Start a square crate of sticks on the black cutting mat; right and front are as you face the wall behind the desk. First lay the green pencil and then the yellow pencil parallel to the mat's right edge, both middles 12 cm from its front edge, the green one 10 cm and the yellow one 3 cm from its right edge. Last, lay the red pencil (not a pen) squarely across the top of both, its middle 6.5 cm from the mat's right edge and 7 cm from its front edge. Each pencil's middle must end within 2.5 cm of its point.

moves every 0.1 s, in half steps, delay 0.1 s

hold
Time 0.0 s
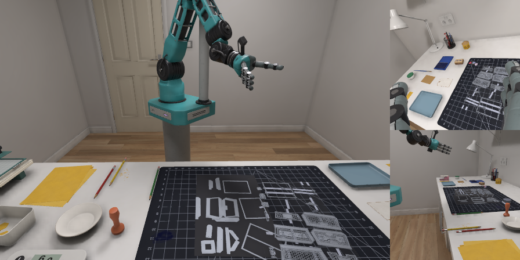C524 R554522408552525419416529455106t500436622i519562623m500562623r481562623

Ri500502499r500502499
Ri500509496r500509496
Ri500512494r500512494
Ri500520488r500520488
hold
Ri500512491r500512491
hold
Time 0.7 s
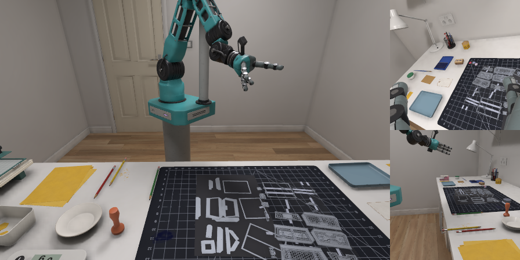C524 R554522408552525419416529455106t500436622i519582612m500562623r481582612

Ri500503497r500503497
hold
R494504499t500504500m500496500
R481512495t500507500m500493500
R464522491502500502500t500510500m500490500
R450530487502502502500t500511500m500490500
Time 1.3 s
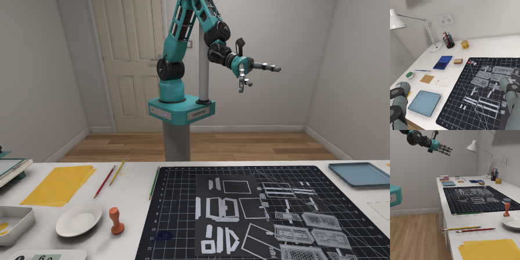C524 R551524407552526419416529455102t500441622i519583611m500557624r481583611

R435540483505502503500t500510499m500489499
R424548479509504507500t500508499m500489498
R416552478511504508500t500506500m500489495
R414554478514506510500t500506499m500490491
R414554476516506512500t500506497m500490488
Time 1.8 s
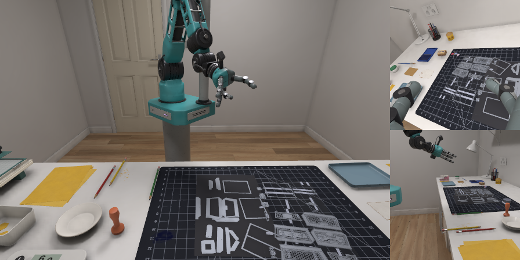C524 R532536403548534419413528460073t500452622i519583611m500540621r481583611

R416554478518508513500t500508494m500490490
R416556478520508515500t500509492m500490494
R416556478523508517500t500509489m500489497
R416556476523510517500t500510490m500490499
R418558478523510519500t500509493m500495500
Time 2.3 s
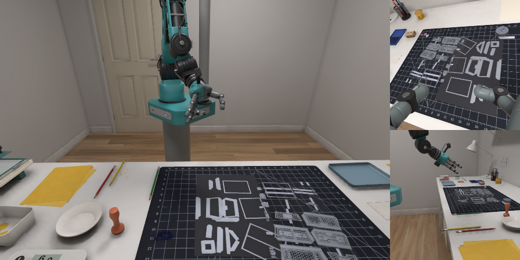C524 R507552396535556425406521472042t500466611i519583611m500523609r481583611

R418558478525510519500t500507496m500495500
R420560478525512521500t500506499m500496500
R422562477525512521500t500506500m500496500
R424564479527512520500t500508501
R424566479527512520500t500505501
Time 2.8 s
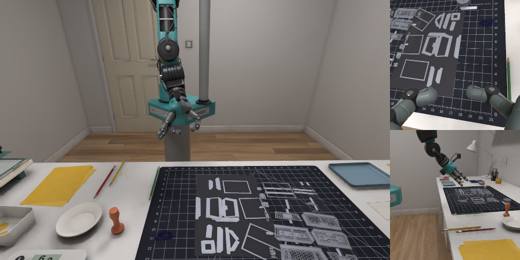C524 R488567391519575436402511484028t500475607i519583611m500518609r481583611

R428570478527512520500t500504500
R430574480525512521500t500504500
R435578481525512521500t500500499m500498499
R447576484521510517500t500502499i500502498m500495498r500502498
R460574488516508514500t500501500i500503497m500501500r500503497
